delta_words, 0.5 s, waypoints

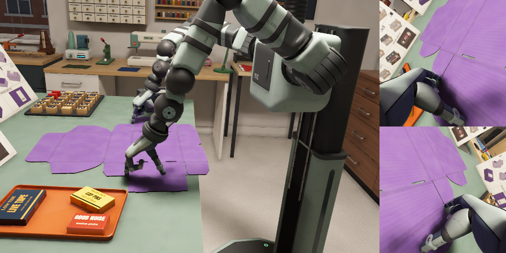R -151 426 1167, 15 99 7, -91 16 -39, 60, tips 13 -11 103, 11 88 104, 5 37 62, -8 34 56. L -100 424 751, 18 98 -2, 98 -18 -11, 60, tips 12 11 103, 12 -87 104, 5 -37 62, -8 -34 55. Base. Camera 442, 2 36 93, 100 -5 0

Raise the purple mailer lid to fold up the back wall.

R down 2 near 28 ccw 1 tipright 1 open 1t500500500i505500501m500500500r500500500 L right 22 near 30 ccw 2 close 1t500500501i502500500m500501500r500500500 B500500500
